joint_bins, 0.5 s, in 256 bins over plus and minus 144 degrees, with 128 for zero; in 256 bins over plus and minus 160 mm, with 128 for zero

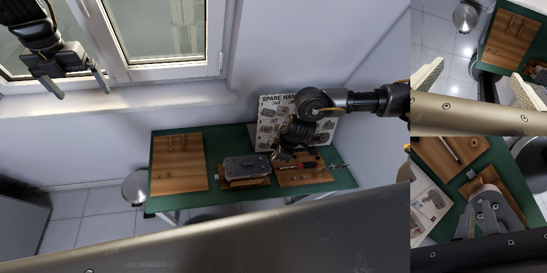R joints 76 56 -104 122 -71 -21 91, 374 -348 176, 0 0 -100, -89 46 0, 14. L joints 127 29 -119 100 -75 29 157, 532 253 481, 0 0 -100, 0 -100 0, 110. Torso joints 898. Base. Camera 120 -12 801, 54 -10 -84, -18 -98 0

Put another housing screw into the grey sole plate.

127 139 128 128 131 128 79 52 128 128 128 128 128 128 128 255 128 128 128 128
